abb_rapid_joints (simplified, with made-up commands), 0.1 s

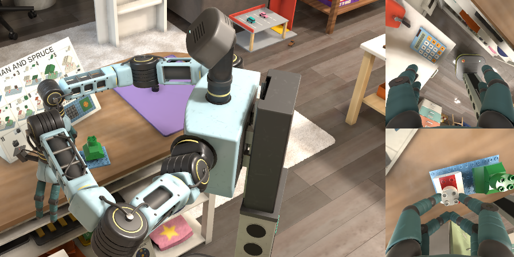R joints 79 4 -80 52 -104 92 23, 568 -28 96, -2 -1 -100, -92 -40 3, 24, tips 19 -19 130, 19 21 131, -19 5 126, -19 -5 126. L joints 151 77 -129 120 111 -102 131, 369 325 286, 0 0 -100, 0 -100 0, 112, tips 19 66 131, 19 -66 131, -19 -66 131, -19 66 131. Torso joints 640. Base. Camera -160 1095 1231, 19 -75 -63, -96 -27 3
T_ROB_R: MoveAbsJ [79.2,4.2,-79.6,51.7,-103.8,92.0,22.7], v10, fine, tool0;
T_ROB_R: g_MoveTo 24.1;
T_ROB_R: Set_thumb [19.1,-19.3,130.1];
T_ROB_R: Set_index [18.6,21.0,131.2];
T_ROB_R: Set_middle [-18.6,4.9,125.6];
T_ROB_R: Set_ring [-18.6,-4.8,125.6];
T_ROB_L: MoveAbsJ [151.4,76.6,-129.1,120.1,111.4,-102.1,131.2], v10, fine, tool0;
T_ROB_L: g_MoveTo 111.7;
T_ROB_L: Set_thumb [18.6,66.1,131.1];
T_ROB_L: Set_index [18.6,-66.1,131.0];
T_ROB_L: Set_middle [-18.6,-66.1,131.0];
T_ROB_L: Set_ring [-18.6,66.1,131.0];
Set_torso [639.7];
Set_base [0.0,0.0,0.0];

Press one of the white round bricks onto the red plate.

T_ROB_R: MoveAbsJ [79.2,4.7,-79.6,52.3,-103.8,92.1,22.9], v30, fine, tool0;
T_ROB_R: g_MoveTo 9.7;
T_ROB_R: Set_thumb [19.0,9.8,116.1];
T_ROB_R: Set_index [17.6,-24.0,101.2];
T_ROB_R: Set_middle [-18.6,-20.7,107.4];
T_ROB_R: Set_ring [-18.6,20.8,107.4];
